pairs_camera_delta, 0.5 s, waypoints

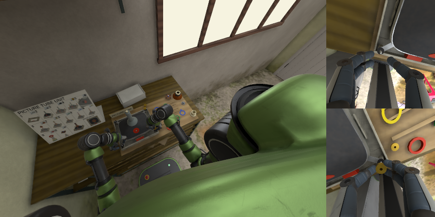R -61 141 783, 0 52 85, 99 -10 6, 14, tips 0 -17 145, 12 14 146, -12 14 146. L -281 234 712, 0 53 85, 80 -51 31, 29, tips 0 23 146, 12 -22 146, -12 -22 146. Base. Camera 1640, 0 -52 -85

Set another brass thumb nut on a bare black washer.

R: position x=+0 y=+2 z=+3 rotation rx=+0.1 ry=+0.0 rz=+0.0 grip=-13 thumb thumb_x=+0 thumb_y=+8 thumb_z=-3 index index_x=+0 index_y=-8 index_z=-3 middle middle_x=+0 middle_y=-6 middle_z=-2 | L: position x=+0 y=+0 z=+0 grip=-1 thumb thumb_x=+0 thumb_y=+0 thumb_z=+0 index index_x=+0 index_y=-1 index_z=+0 middle middle_x=+0 middle_y=+0 middle_z=+0 | base forward=+0 left=+0 turn_left=+0.0
